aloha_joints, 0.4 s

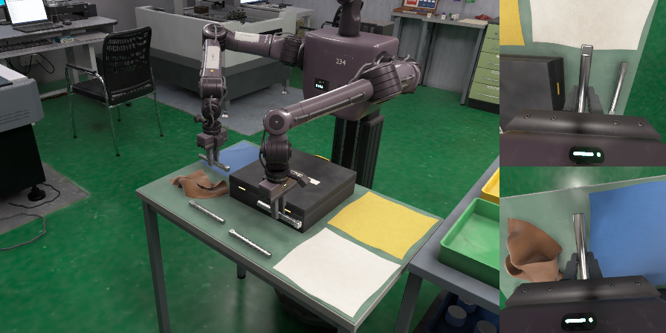R joints 106 54 -124 106 -67 3 50, 452 -276 53, 0 0 -100, -100 0 0, 18. L joints 103 16 -123 67 -70 26 50, 576 141 89, -9 0 -100, 100 -2 -9, 18. Torso joints 668. Base. Camera 1373 769 797, -64 -60 -48, -69 73 1
[1.799, 0.278, -2.152, 1.172, -1.223, 0.462, 0.872, 0.16, 1.846, 0.941, -2.166, 1.852, -1.169, 0.055, 0.875, 0.16, 0.668, 0.000, 0.000, 0.000]

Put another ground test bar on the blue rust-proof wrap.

[1.888, 0.491, -2.203, 1.320, -1.230, 0.445, 0.800, 0.08, 1.859, 0.967, -2.167, 1.910, -1.183, 0.032, 0.894, 0.08, 0.668, 0.000, 0.000, 0.000]
